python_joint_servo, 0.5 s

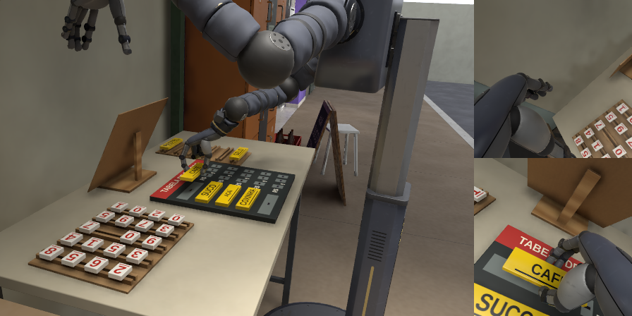R joints 43 -6 -88 78 8 -69 87, 430 207 924, -4 21 -98, 99 17 0, 34, tips 15 23 124, 24 71 125, 6 71 125, -10 43 56, -22 42 51. L joints 2 73 37 99 76 -92 -1, 436 555 1291, 0 0 -100, -100 0 0, 96, tips 15 12 123, 21 -106 124, 4 -106 125, -13 -107 122, -28 -104 102. Torso joints 879. Base. Camera -164 1169 1344, 40 -86 -32, -89 -44 6
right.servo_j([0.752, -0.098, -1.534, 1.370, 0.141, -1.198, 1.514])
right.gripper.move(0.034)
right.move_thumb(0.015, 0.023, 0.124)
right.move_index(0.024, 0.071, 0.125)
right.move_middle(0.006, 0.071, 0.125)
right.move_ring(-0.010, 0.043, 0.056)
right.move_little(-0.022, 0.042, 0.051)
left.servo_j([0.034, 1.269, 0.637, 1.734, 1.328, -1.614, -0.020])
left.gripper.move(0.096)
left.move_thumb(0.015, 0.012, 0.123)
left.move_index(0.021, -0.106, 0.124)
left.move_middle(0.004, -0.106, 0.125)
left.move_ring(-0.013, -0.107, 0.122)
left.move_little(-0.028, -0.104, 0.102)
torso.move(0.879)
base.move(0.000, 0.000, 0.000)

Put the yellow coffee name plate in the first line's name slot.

right.servo_j([0.713, -0.213, -1.554, 1.196, 0.093, -1.134, 1.534])
right.gripper.move(0.019)
right.move_thumb(0.016, 0.033, 0.122)
right.move_index(0.023, 0.065, 0.124)
right.move_middle(0.006, 0.065, 0.123)
right.move_ring(-0.011, 0.044, 0.055)
right.move_little(-0.021, 0.041, 0.051)
left.servo_j([0.033, 1.267, 0.638, 1.733, 1.328, -1.614, -0.022])
